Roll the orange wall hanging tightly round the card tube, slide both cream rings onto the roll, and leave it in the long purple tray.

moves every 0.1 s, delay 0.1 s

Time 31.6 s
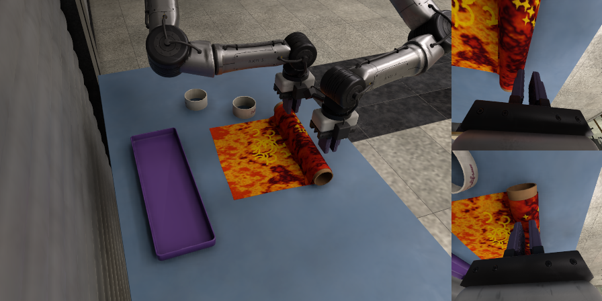C543 R550661467500600500596500528012e469609456 L568660426500600500596500528012e636607471

R508500504500496500500 L514500507500496500500 B500500480
R509500505500495500500 L515500507500496500500 B500500479
R510500505500495500500 L517500508500496500500 B500500478
R511499505500496500500 L518500508500495500500 B500500477
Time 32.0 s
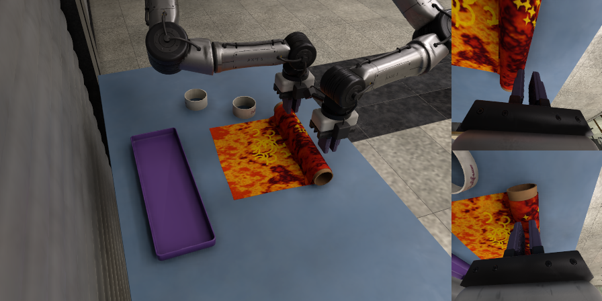C543 R550661467500600500596500528012e469609459 L568660425500600500596500528012e637605468

R511499505500496500500 L517500508500495500500 B500500476
R511500505500495500500 L517500508500495500500 B500500476
R511501505500495500500 L518500508500496500500 B500500476
R511500505500495500500 L518500508500496500500 B500500476
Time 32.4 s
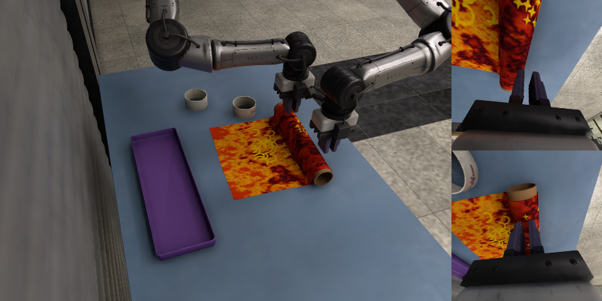C543 R550660467500600500596500528012e469608463 L568660426500600500596500528012e639602464

R511500505500496500500 L518500508500495500500 B500500476
R510500505500496500500 L516500508500495500500 B500500477
R509500505500496500500 L515500507500496500500 B500500479
R509500504500496500500 L514500507500496500500 B500500481
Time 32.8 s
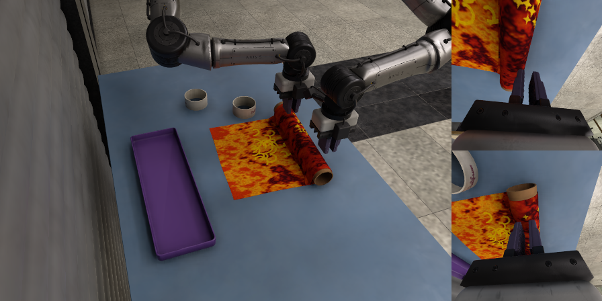C543 R550661467500600500596500528012e468608467 L568660425500600500596500528012e640598460

R509500503500496500500 L514500506500497500500 B500500482
R507500503500497500500 L512500505500497500500 B500500484
R506500503500497500500 L510500504500497500500 B500500486
R505500503 L508500504 B500500489
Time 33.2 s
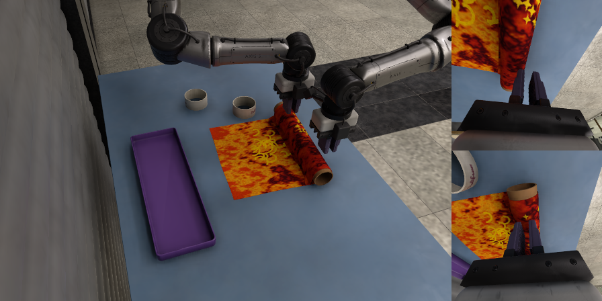C543 R550661467500600500596500528012e468608469 L568660425500600500596500527012e641594457

R504500502500498500500 L506500503500498500500 B500500491
R503500501 L504500502 B500500494
L502500501
hold
